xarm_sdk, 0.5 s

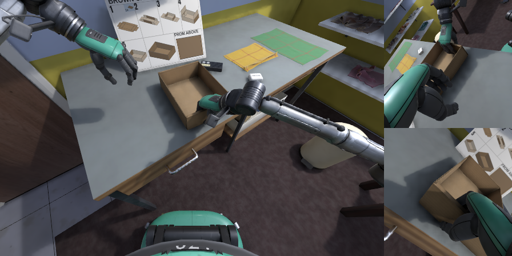R 490 -48 797, 5 5 -100, 77 63 7, 3, tips 19 41 123, 24 60 126, 4 57 125, -12 54 120, -28 53 108. L 534 218 941, 1 0 -100, -3 100 0, 34, tips 15 -22 125, 21 -71 126, 4 -71 126, -13 -72 121, -28 -74 109. Base. Head 0 44. Camera 167 0 1217, 56 0 -83, 0 -100 0
right.set_servo_cartesian([489.9, -48.5, 797.0, 176.1, -0.5, 129.3])
right.set_gripper_position(23)
right.move_thumb(18.8, 40.7, 123.3)
right.move_index(23.6, 59.8, 126.0)
right.move_middle(4.1, 56.7, 124.5)
right.move_ring(-12.2, 54.0, 120.4)
right.move_little(-27.5, 53.1, 108.4)
left.set_servo_cartesian([534.0, 218.5, 941.5, 179.8, 0.4, -178.1])
left.set_gripper_position(304)
left.move_thumb(15.3, -21.9, 124.7)
left.move_index(21.2, -71.1, 125.9)
left.move_middle(3.5, -71.2, 125.6)
left.move_ring(-12.8, -72.4, 121.4)
left.move_little(-27.5, -74.2, 109.4)
base.move(0.0, 0.0, 0.0)
head.move(0.0, 44.0)

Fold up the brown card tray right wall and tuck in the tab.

right.set_servo_cartesian([489.8, -48.3, 795.9, 176.3, -0.6, 129.4])
right.set_gripper_position(58)
right.move_thumb(18.8, 38.5, 123.6)
right.move_index(23.7, 62.7, 125.9)
right.move_middle(3.8, 59.5, 124.7)
right.move_ring(-12.1, 56.4, 120.6)
right.move_little(-27.5, 56.1, 108.4)
left.set_servo_cartesian([534.3, 218.5, 941.4, 179.8, 0.3, -178.1])
left.set_gripper_position(306)
left.move_thumb(15.4, -21.6, 124.7)
left.move_index(21.2, -70.3, 125.9)
left.move_middle(3.6, -71.3, 125.6)
left.move_ring(-12.7, -72.4, 121.4)
left.move_little(-28.0, -73.8, 109.4)
